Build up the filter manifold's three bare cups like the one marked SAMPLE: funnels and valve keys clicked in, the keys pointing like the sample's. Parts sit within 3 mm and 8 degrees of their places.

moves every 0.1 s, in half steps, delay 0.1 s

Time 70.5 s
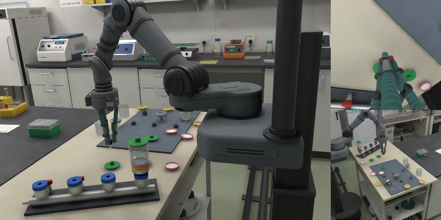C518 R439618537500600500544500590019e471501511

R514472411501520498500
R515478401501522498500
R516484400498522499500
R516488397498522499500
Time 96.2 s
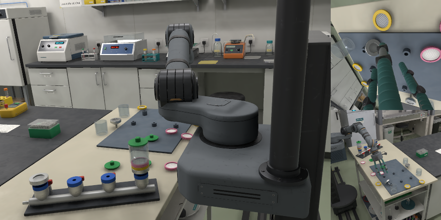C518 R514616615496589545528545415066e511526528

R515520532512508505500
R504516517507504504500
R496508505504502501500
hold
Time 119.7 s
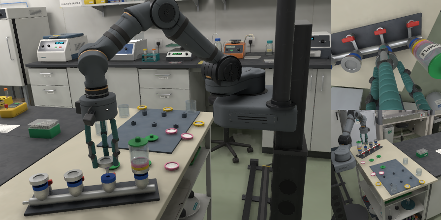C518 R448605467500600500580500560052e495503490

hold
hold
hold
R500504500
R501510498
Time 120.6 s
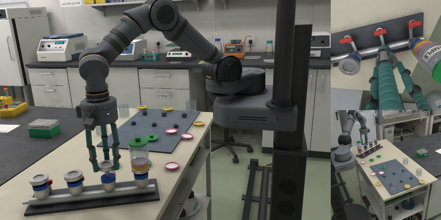C518 R448608467500600500580500560052e494504490

hold
hold
hold
R500506500
R499512502
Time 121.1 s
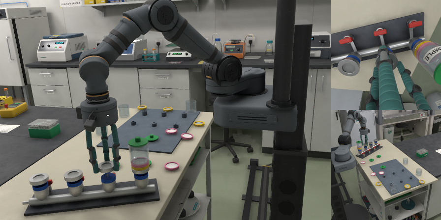C518 R448609467500600500580500560052e494504489

R499516502
R500516500
R500512500
R500508500500500500515
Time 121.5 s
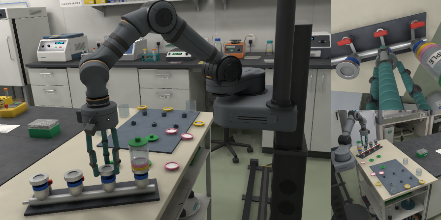C518 R448612467500600500580500560052e493506489

R500504500500500500514
hold
hold
hold
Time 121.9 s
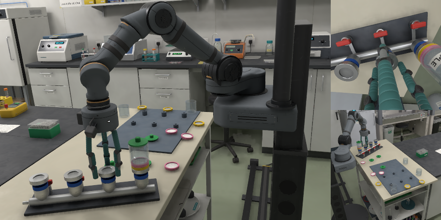C518 R448613467500600500580500560066e492507489

hold
hold
hold
R500484500
R502466501
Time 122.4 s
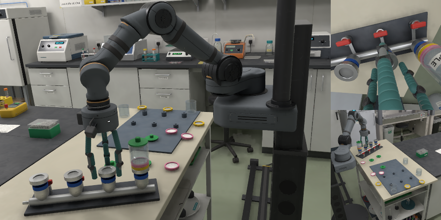C518 R448613467500600500580500560066e492507489

R500438503
R501416508
R506402524
R510404543
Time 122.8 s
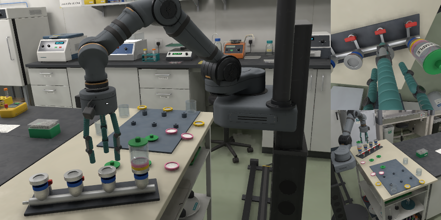C518 R448598469500600500580500560066e496501492

R514422568
R520444589e537460551
R521466603
R524482609
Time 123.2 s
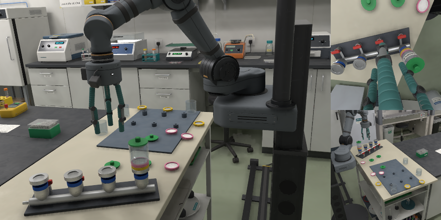C518 R452583484499600499580501560066e504491502

R523496613
R523504613
R524510612
R524512612
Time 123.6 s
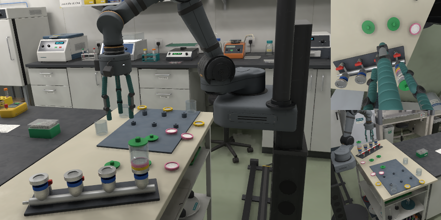C518 R458582511500600499580501560066e512484517

R523516610
R523518610
R523520610
R524520609
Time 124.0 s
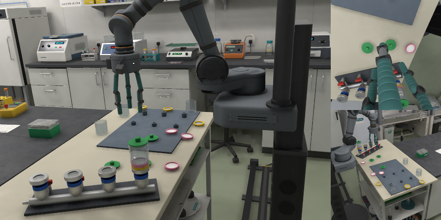C518 R463585532500600499580501560066e514483525

R524522609
R524524609
R521524609
R523524608
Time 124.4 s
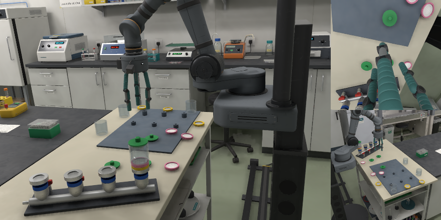C518 R468590555500600499580500561066e513482537

R524526609
R523526608
R521526606
R521526609
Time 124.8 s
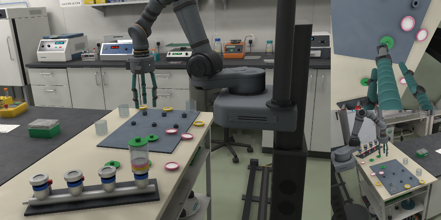C518 R473596578501600499580500561066e510484551

R523528608
R523528608
R524528606
R523528605503502503500
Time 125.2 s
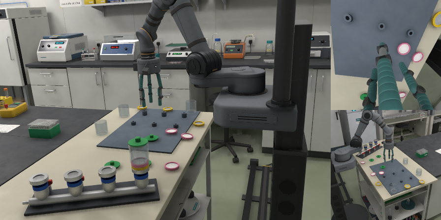C518 R479603604501600499580500561066e507489573

R521528606e498530572
R521528606503500500500
R523530605
R523530608
